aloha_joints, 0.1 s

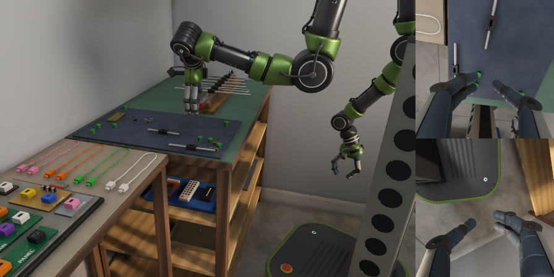R joints 0 -22 57 0 -69 0, 103 -221 554, 12 0 -99, 99 0 12, 30, tips 0 -24 146, 12 23 147, -12 23 147. L joints 26 1 106 42 -103 101, 457 326 914, 1 0 -100, 44 -90 1, 24, tips 0 21 145, 12 -20 147, -12 -20 147. Torso joints 705. Base. Camera -200 1045 1260, 58 -69 -42, -77 -64 0
[0.458, 0.016, 1.853, 0.727, -1.794, 1.759, 0.19, 0.000, 0.021, 0.145, 0.012, -0.020, 0.147, -0.012, -0.020, 0.147, 0.002, -0.377, 0.998, -0.002, -1.197, -0.004, 0.24, 0.000, -0.024, 0.146, 0.012, 0.023, 0.147, -0.012, 0.023, 0.147, 0.705, 0.000, 0.000, 0.000]

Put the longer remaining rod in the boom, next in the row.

[0.629, 0.010, 1.825, 0.727, -1.899, 1.590, 0.19, 0.000, 0.021, 0.145, 0.012, -0.020, 0.147, -0.012, -0.020, 0.147, 0.001, -0.377, 0.998, -0.002, -1.197, -0.003, 0.24, 0.000, -0.024, 0.146, 0.012, 0.023, 0.147, -0.012, 0.023, 0.147, 0.705, 0.000, 0.000, 0.000]
